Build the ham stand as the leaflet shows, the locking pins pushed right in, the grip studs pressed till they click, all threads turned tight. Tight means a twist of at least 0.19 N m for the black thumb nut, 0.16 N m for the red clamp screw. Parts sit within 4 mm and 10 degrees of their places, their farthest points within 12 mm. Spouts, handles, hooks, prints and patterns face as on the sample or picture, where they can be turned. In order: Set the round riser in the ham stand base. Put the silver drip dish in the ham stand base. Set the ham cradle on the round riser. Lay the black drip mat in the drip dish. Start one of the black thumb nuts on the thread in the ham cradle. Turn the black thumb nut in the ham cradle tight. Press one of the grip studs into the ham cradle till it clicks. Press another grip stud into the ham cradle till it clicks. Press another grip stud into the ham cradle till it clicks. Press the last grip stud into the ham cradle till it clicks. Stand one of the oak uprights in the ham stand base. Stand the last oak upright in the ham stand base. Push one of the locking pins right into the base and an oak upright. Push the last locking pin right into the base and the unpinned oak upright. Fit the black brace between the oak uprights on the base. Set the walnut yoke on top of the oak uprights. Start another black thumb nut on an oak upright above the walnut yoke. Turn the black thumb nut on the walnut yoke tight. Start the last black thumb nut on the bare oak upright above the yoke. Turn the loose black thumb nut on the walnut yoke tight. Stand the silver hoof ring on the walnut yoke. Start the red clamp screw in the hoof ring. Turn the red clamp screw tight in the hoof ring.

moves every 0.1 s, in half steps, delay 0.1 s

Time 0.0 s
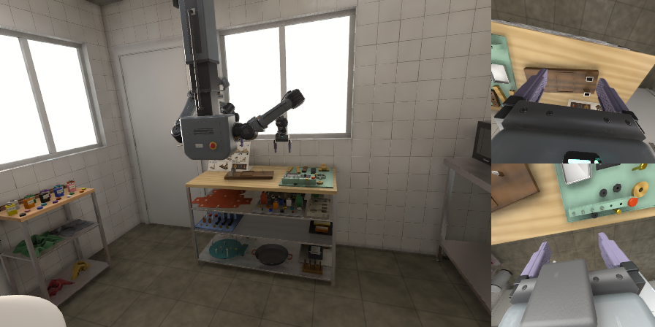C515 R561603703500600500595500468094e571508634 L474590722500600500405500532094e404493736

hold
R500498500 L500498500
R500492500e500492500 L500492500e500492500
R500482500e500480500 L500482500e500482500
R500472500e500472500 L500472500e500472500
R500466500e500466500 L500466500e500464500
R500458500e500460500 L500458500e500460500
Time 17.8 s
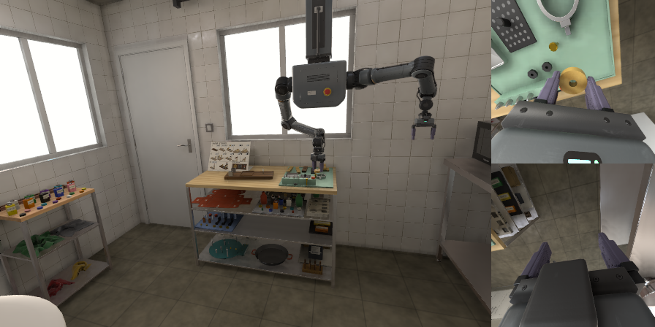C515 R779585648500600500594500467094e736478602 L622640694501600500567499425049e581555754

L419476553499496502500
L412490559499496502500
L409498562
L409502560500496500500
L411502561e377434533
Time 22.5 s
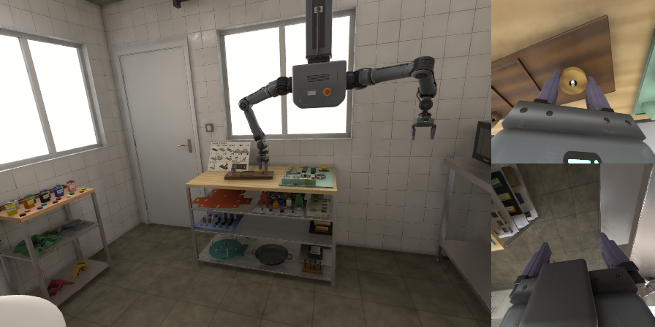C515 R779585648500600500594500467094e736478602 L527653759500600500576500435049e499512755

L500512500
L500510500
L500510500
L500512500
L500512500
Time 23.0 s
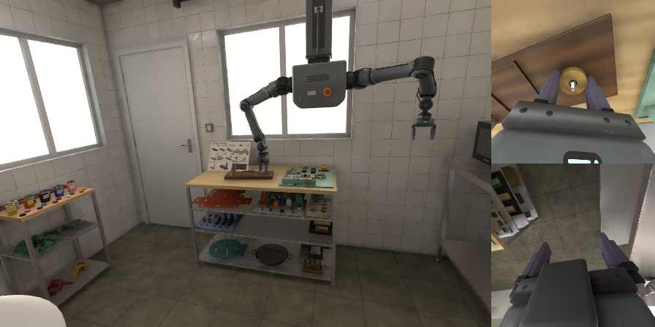C515 R779585648500600500594500467094e736478602 L527656759500600500576500435049e501514756

L500510500
L500510500
L500508500
L500500500
hold
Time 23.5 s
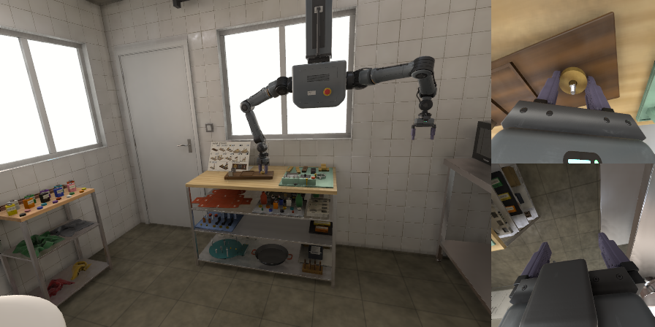C515 R779585648500600500594500467094e736478602 L527658759500600500576500435049e502516756

hold
hold
hold
hold
L500500500500500500510
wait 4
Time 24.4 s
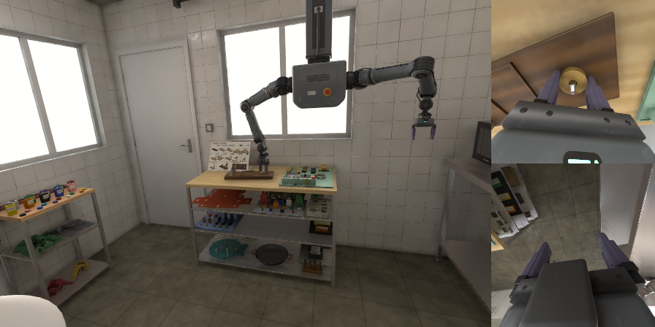C515 R779585648500600500594500467094e736478602 L527658759500600500576500435055e502516756

hold
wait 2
L500482500
L500462500
L498442499
L507430498501498498460
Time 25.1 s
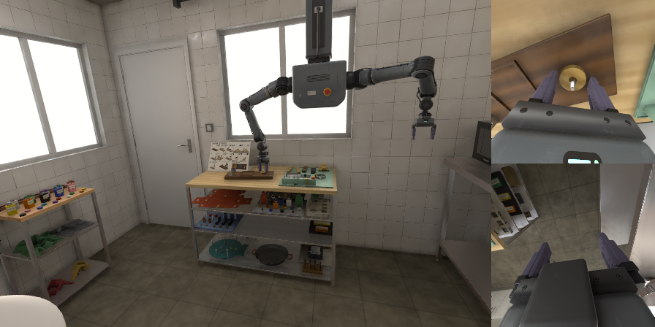C515 R779585648500600500594500467094e736478602 L527654759500600500576500435059e500513755

L525438492500494500500
L548456482500488500500
L573478474500482500500
L586496467500478500500
L592510465498476499500
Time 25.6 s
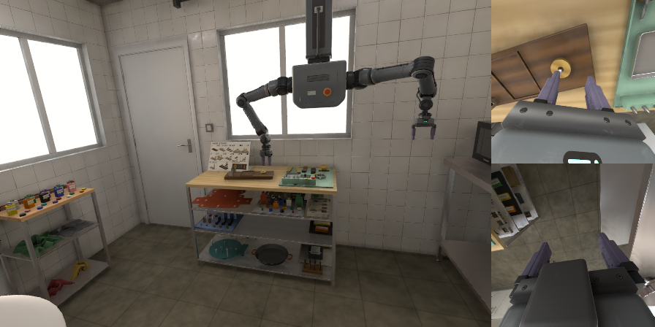C515 R779585648500600500594500467094e736478602 L536640755500600501582501442042e495506752

L594518465498476499500e548552538
L594524467500476500500e556558538
L592528467500478500500e560562531
L583528469500480500500e558560522
L569528473500482500500
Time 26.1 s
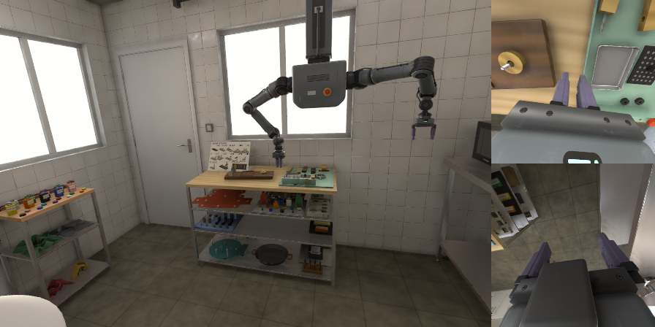C515 R779585648500600500594500467094e736478602 L562645746500600500592500462019e508520761

L546528483500488500500
L521526491500494500500
L507514498
hold
L499500502
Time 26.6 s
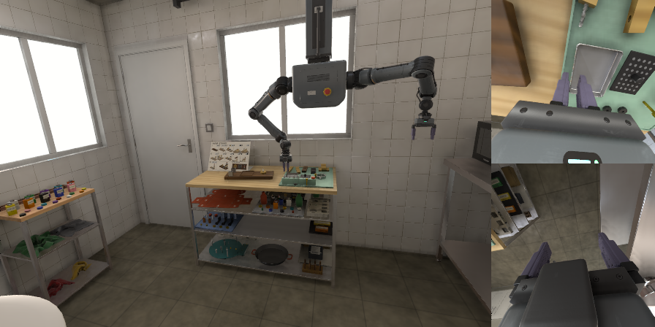C515 R779585648500600500594500467094e736478602 L573651742500600500596500471019e517530762

hold
L500502500
L498512501500498500500
L496524501500496500500
L496534499
L498540499
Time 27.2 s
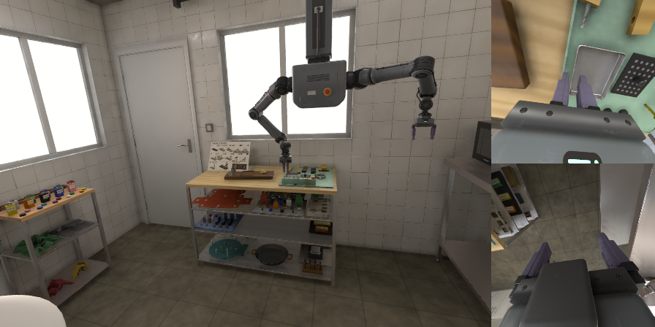C515 R779585648500600500594500467094e736478602 L572654742500600500596500472019e518531762

L500536500
L502526501
L500512500
hold
hold
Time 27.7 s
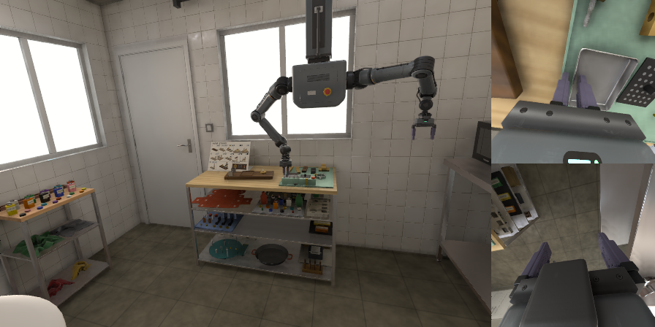C515 R779585648500600500594500467094e736478602 L572662742500600500596500473019e522536761

L500500500500500500481
hold
hold
hold
hold
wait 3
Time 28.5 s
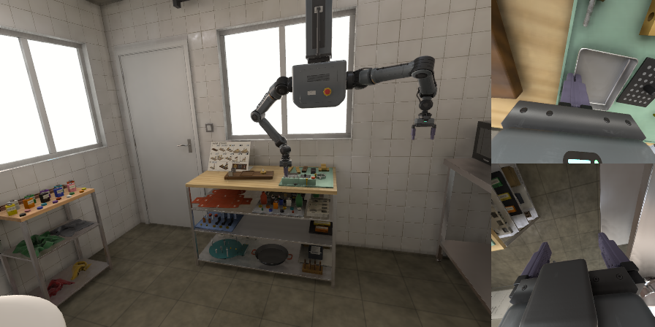C515 R779585648500600500594500467094e736478602 L572662742500600500596500473002e522536761

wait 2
L498482499
L493466502
L475458508
L451458514500498500500
L428460520
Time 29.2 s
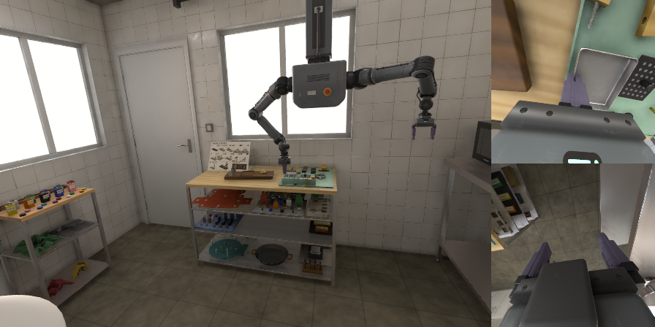C515 R779585648500600500594500467094e736478602 L568655743500600500596500473002e517531761

L413462524500498500500
L406464524500496500500
L404464526
L404466526501498498500
L404468526501496498500
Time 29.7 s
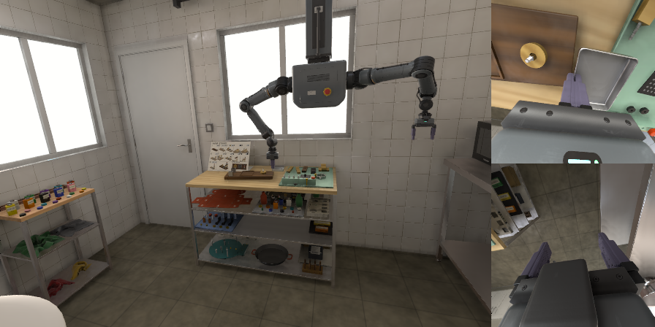C515 R779585648500600500594500467094e736478602 L544645750500600500597500475002e500514755

L403474528500496500500
L401482527
L401492527500498500500
L400500527500496500500
L401508529500496500500
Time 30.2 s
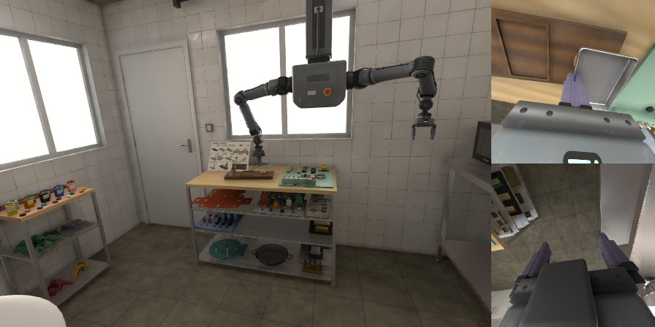C515 R779585648500600500594500467094e736478602 L517640757500600500598500478002e490501745

L401514529500496500500
L401520527
L404524526500498500500
L413526524500498500500e514524518
L426528521
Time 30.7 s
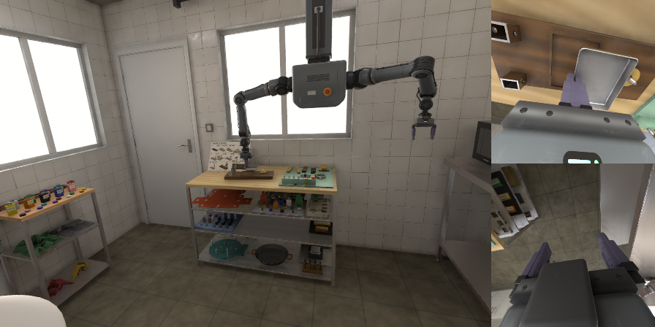C515 R779585648500600500594500467094e736478602 L490645764501600500598499481002e490501745

L452528516502498501500
L474526503
L491516502
hold
hold
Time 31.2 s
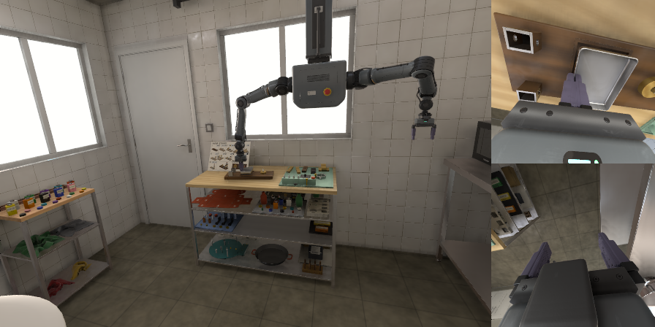C515 R779585648500600500594500467094e736478602 L481651767500600500598500482002e494509748

hold
L502500501
L500504500498500499500
L500510500498500501500
L500512500
L500510500
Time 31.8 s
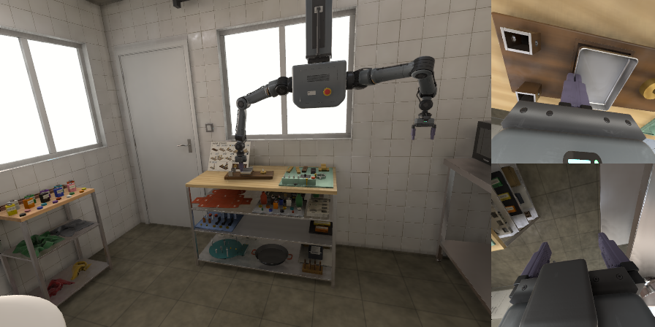C515 R779585648500600500594500467094e736478602 L481653767500600499598500482002e495510749

L498510499
L500510500
L500510500
L500510500
hold
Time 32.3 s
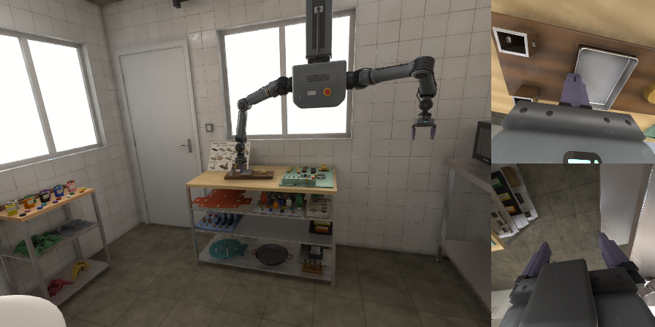C515 R779585648500600500594500467094e736478602 L481656767500600499598500482002e496513750

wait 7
L500500500500500500512
hold
hold
hold
hold
hold
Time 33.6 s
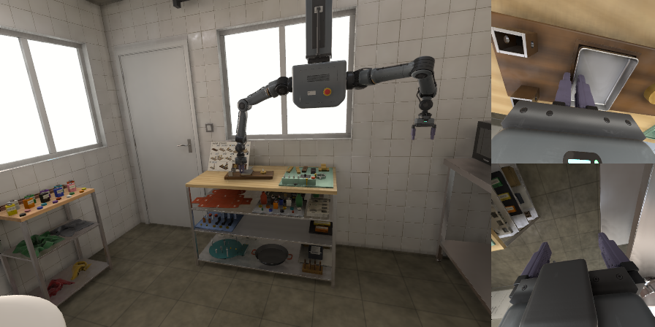C515 R779585648500600500594500467094e736478602 L481656767500600500598500482014e497514750

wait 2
L500482500
L502462501
L506450500
L521450499500500500540
L552462498
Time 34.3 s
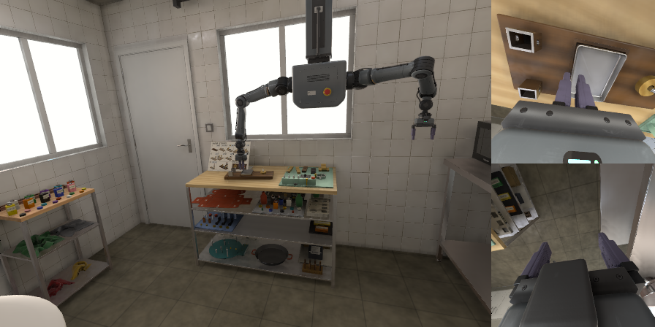C515 R779585648500600500594500467094e736478602 L482648767500600500598500482014e493507748

L580478497
L599486496498502499500
L605488495
L607492496500502500500
L607494494
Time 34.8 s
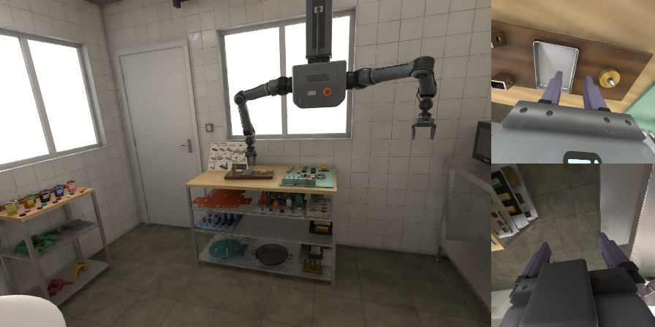C515 R779585648500600500594500467094e736478602 L506642766500600499598500481048e491501746

L607496496
L607498496
L607500496500502500500e529526537
L607502496
L606502498500502500500
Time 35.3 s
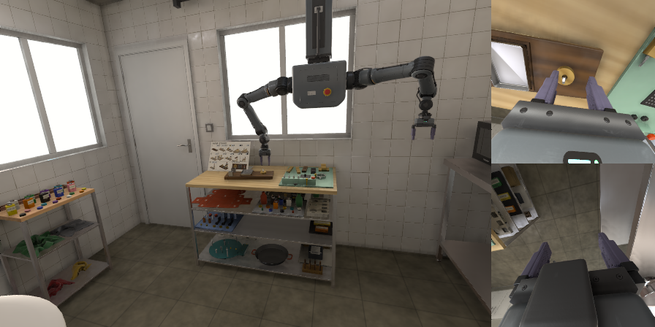C515 R779585648500600500594500467094e736478602 L535641765499600500598501480054e496506753

L605504493
L605506493
L605506495500502500500
L607504496e567540543
L607506496
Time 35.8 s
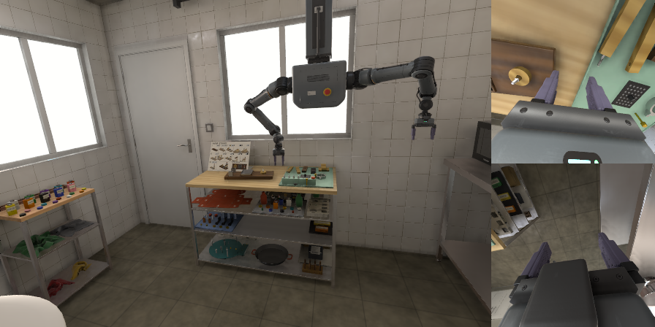C515 R779585648500600500594500467094e736478602 L564642763500600500598500478054e509517763

L606506498500502500500
L605506493
L605504493
L607504494
L607506496500502500500
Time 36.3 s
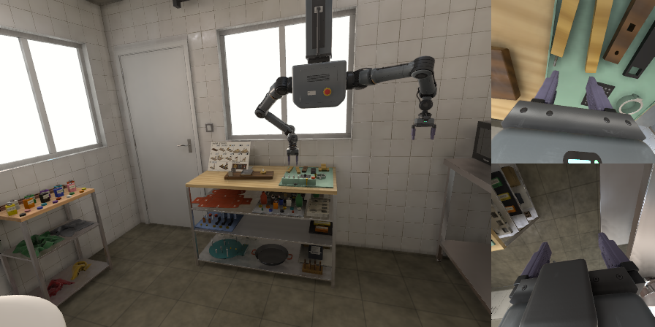C515 R779585648500600500594500467094e736478602 L594644762500600500597500477054e531529772

L607506496e596528514
L605506495500502500500e599524508
L606504498e597524501
L605504495e597522495
L605506493500502500500
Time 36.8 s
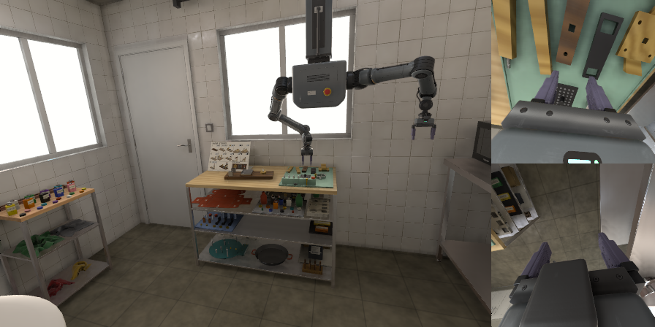C515 R779585648500600500594500467094e736478602 L623645761500600499597500476054e557537775

L607506496
L605506495
L595506495
L580508497500502500500
L550516499
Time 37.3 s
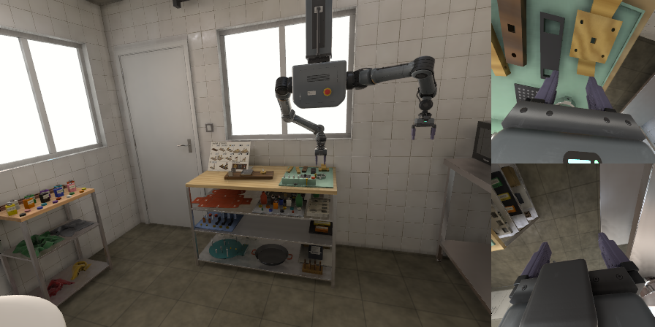C515 R779585648500600500594500467094e736478602 L651647759499600499597500475054e584541770

L525520499
L506516500
hold
hold
hold
L500514500
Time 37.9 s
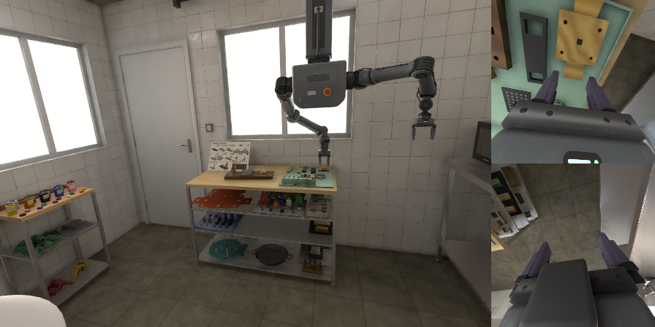C515 R779585648500600500594500467094e736478602 L656651759499600499597500474054e593542765

L500528500502500499500
L499542498
L499548498501502498500
L501542498
L502530501
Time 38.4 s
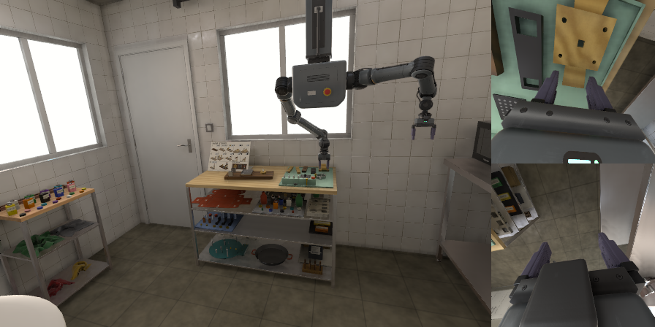C515 R779585648500600500594500467094e736478602 L655659759500600500597500474054e595545761

L499516502
hold
L500500500
L502500501500500500460
L502500501500500500460
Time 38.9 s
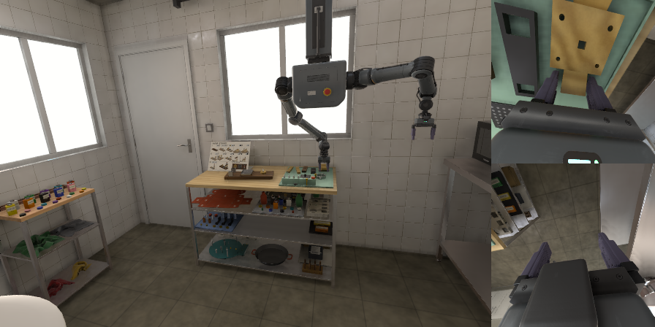C515 R779585648500600500594500467094e736478602 L656663759501600500596499474054e597546758

L500500500500500500460
hold
hold
L500498500500500500460
L500498500500500500490
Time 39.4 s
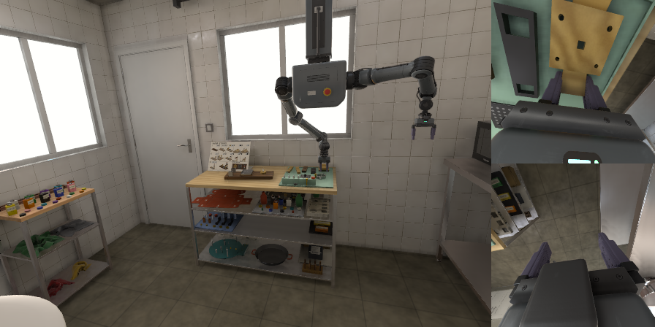C515 R779585648500600500594500467094e736478602 L656663759501600500596499474041e597546758

L500500500502500501490
L500500500502500501490
L500500500500500500500
hold
hold
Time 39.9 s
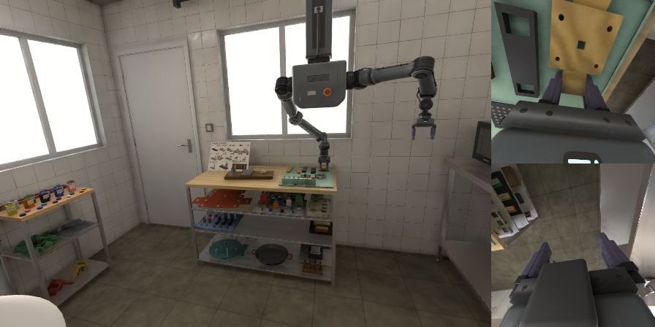C515 R779585648500600500594500467094e736478602 L656663759500600500596500474040e597546758

hold
hold
L500482500
L496464499
L478460498
L452468493
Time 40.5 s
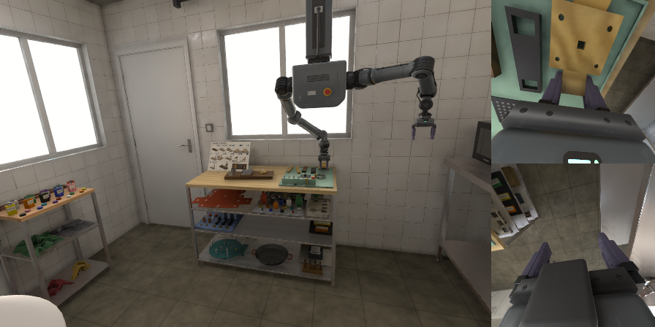C515 R779585648500600500594500467094e736478602 L655658759501600501596500474040e595545761

L424476492500498500500
L406482489
L395488488
L394488488500498500500
L394488486e404480518
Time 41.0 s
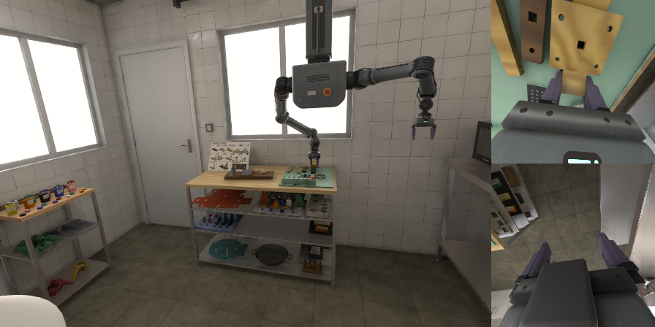C515 R779585648500600500594500467094e736478602 L632653756501600501597500475040e572543770

L394488486499498502500
L395490488
L395490488500498500500
L394490488
L394488488500498500500
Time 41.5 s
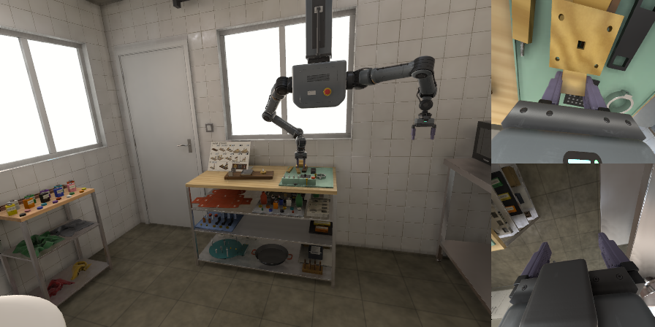C515 R779585648500600500594500467094e736478602 L603649753500600501597500477040e545537773

L395488488
L396490486500498500500
L395490488500496500500
L394490488e419452472
L394490486e423448469
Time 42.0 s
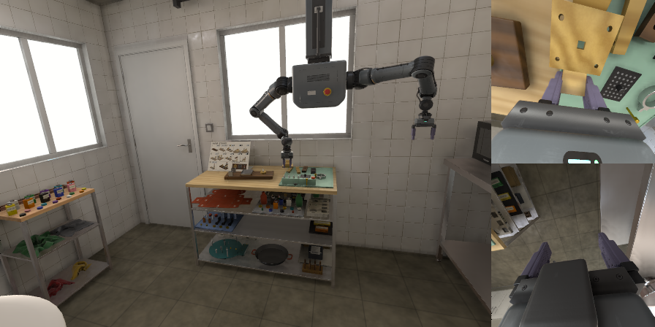C515 R779585648500600500594500467094e736478602 L574646749500600501598500479040e520527767

L395488488500498500500
L395488488
L394490488500498500500
L396492486501498498500
L396492486
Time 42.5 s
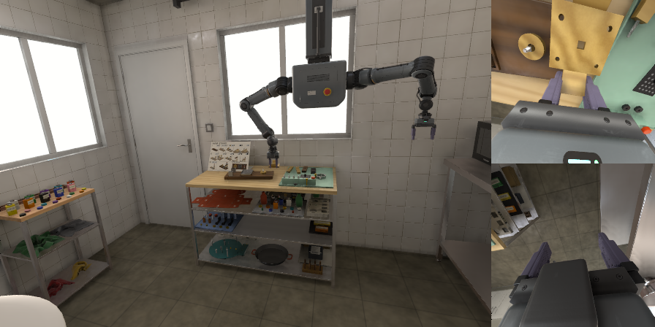C515 R779585648500600500594500467094e736478602 L545644746500600500598500481040e501513756

L406496489500498500500
L419500493
L448510494502498501500
L472518497
L492514500
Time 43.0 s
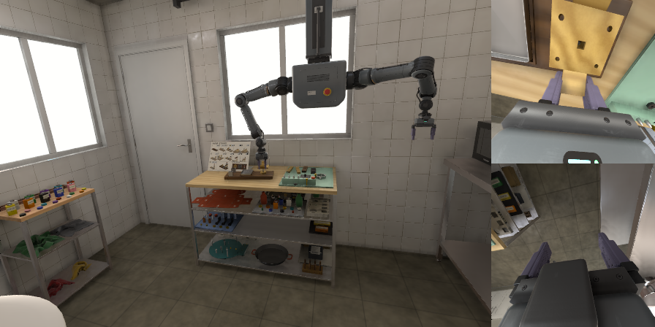C515 R779585648500600500594500467094e736478602 L524644743501600501598500482040e492504747

hold
L500500500
hold
L502500501
L502504501
L501508502498500499500
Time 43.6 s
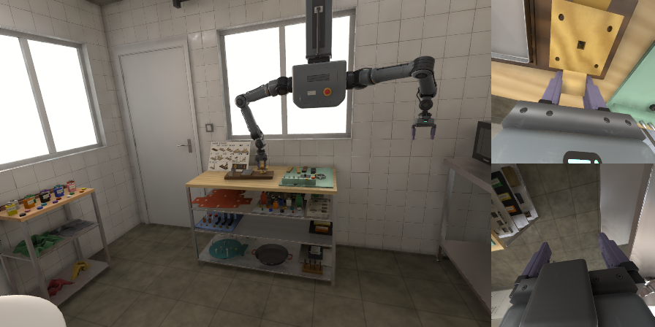C515 R779585648500600500594500467094e736478602 L523646743500600501598500482040e493506747

L502510501
L503510503
L502512501
L500510500
L500510500
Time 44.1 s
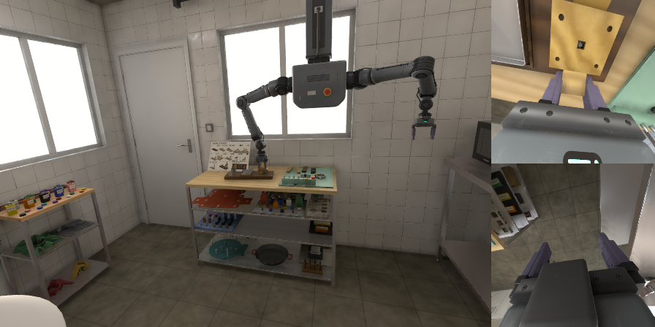C515 R779585648500600500594500467094e736478602 L524649743501600500598499482040e494508749

L498510499
L500512500
L500510500
L499510502
L500512500
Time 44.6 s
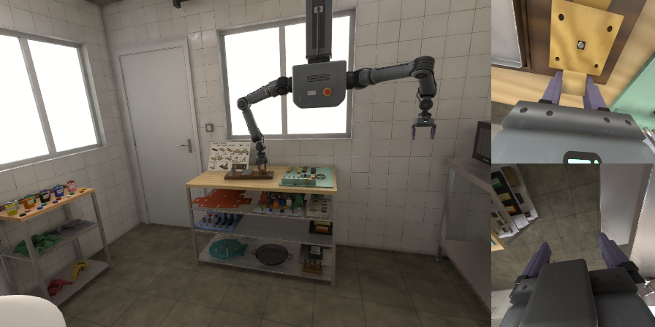C515 R779585648500600500594500467094e736478602 L524652743501600500598499482040e496511750

L500510500
L500510500
L500508500
L500498500
hold
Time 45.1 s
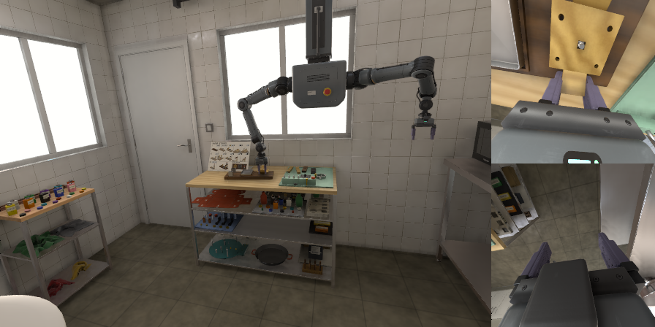C515 R779585648500600500594500467094e736478602 L524654743501600501598499482040e497512750

hold
L500500500
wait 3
L502500501498500499510
hold
hold
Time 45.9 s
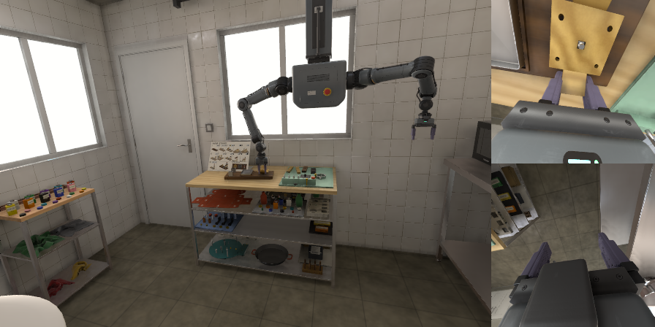C515 R779585648500600500594500467094e736478602 L524653743501600499598499482040e497512751

hold
hold
hold
hold
hold
L500482500
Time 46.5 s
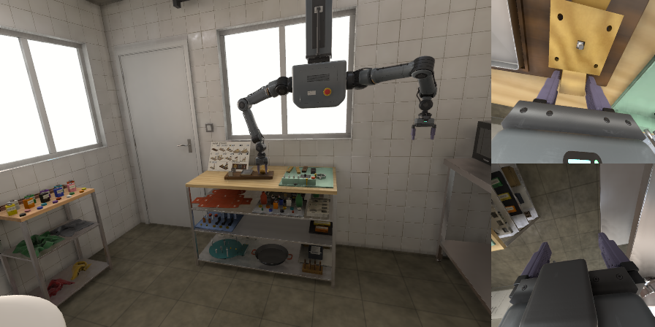C515 R779585648500600500594500467094e736478602 L524653744501600499598499482050e497512751

L500462500
L500442500
L509432498500498500480
L532442496500490500500
L560462493500482500500
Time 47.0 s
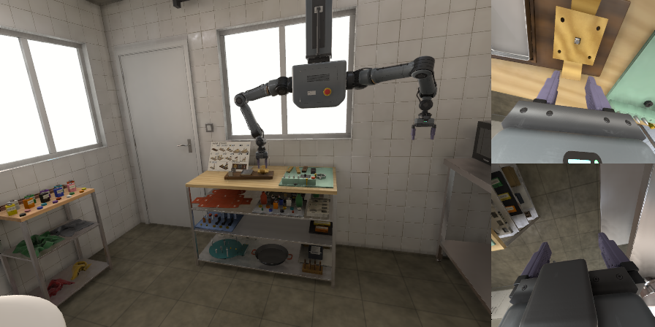C515 R779585648500600500594500467094e736478602 L525640743501600499599499484050e491503746

L586484490500476500500
L598500489500470500500
L603510486499468502500
L603514486499470502500
L603516488500470500500
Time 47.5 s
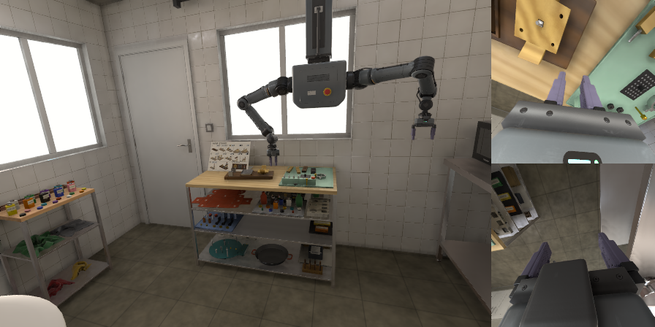C515 R779585648500600500594500467094e736478602 L550638740500600499600500509030e496510752

L603518488500468500500
L601518488500468500500
L601518488502468501500
L603518488501468502500e583570522
L603518486499470502500e588566518
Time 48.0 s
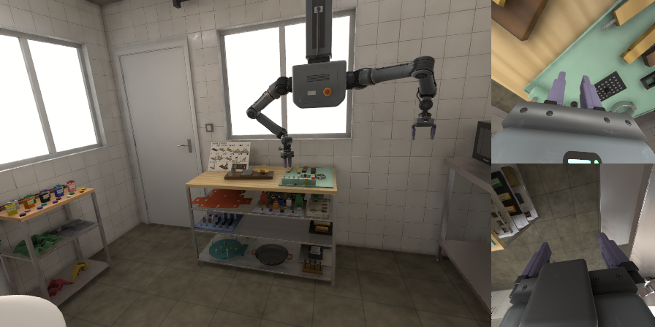C515 R779585648500600500594500467094e736478602 L578643737500600500592500538030e514528760

L603518488500470500500e585564507
L599518487500468500500e582562495
L590518489500472500500
L577520490500476500500
L549522495500484500500
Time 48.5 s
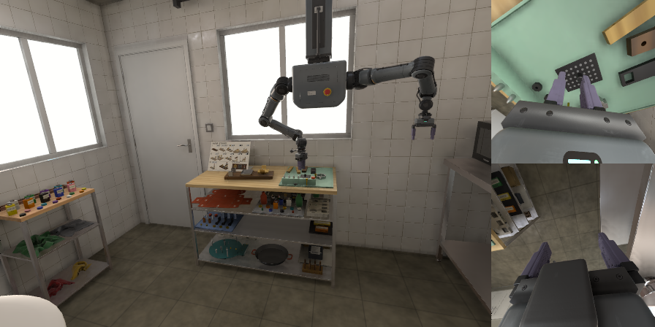C515 R779585648500600500594500467094e736478602 L604648734500600500579500562030e537546761

L523522498
L506514502502498501500
hold
L500502500500500500500
hold
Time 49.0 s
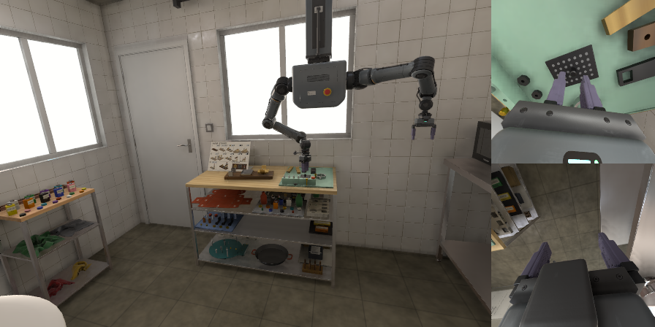C515 R779585648500600500594500467094e736478602 L609652733500600500575500566030e543550759

L500502500
L500510500
L500522500
L501534498
L501540498
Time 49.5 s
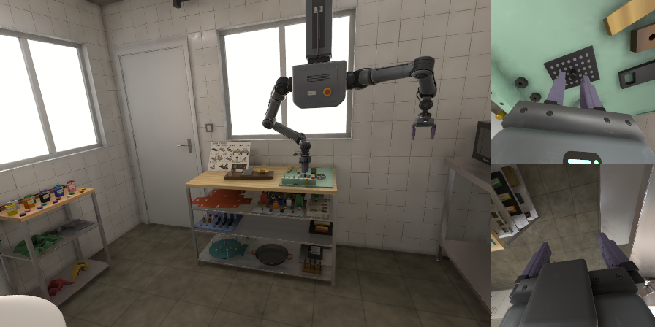C515 R779585648500600500594500467094e736478602 L609655733500600500575500566030e544551758

L500534500
L498524501
L500514500
hold
hold
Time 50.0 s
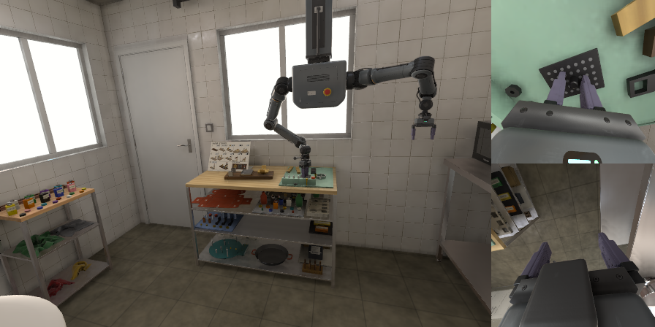C515 R779585648500600500594500467094e736478602 L610662733500600500575500566030e546553757

L498498501500498500470
hold
L500500500
hold
hold
